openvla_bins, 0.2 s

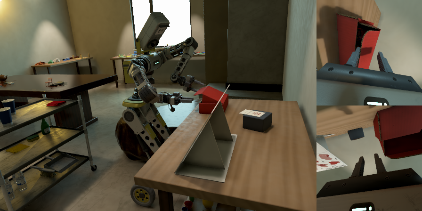R 208 -34 1509, 92 7 -38, 38 -30 87, 30. L 305 -123 1677, 89 38 -27, 24 -87 -42, 50. Base. Camera 537, -8 -95 -30

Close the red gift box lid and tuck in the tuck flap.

129 128 128 128 128 128 69 131 110 121 128 128 128 115 128 128 128
